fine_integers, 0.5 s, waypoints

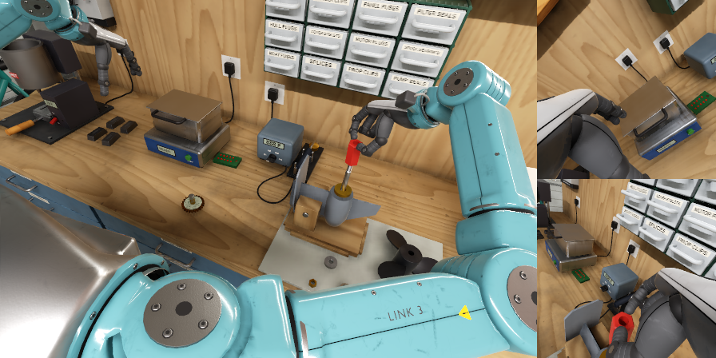R 507 -364 298, -16 39 -91, 92 39 0, 12, tips 18 28 107, 18 64 108, 6 45 63. L 522 200 341, 0 0 -100, -100 0 0, 96, tips 15 12 123, 21 -106 124, 4 -106 125. Base. Camera 1 -316 643, 70 19 -69, 29 -96 4
50698,-36408,29804,-15278,-22942,-3395,1159,1779,2778,10720,1836,6396,10826,640,4479,6308,52155,19996,34079,-22219,22209,12,9600,1521,1197,12310,2118,-10566,12424,411,-10620,12530,0,0,0

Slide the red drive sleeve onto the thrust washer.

51115,-36666,29157,-15332,-22967,-3383,0,1829,3621,10321,1972,5416,10366,640,4481,6299,52080,19982,34186,-22221,22213,13,9600,1521,1197,12310,2118,-10566,12424,411,-10620,12530,-11,-21,0
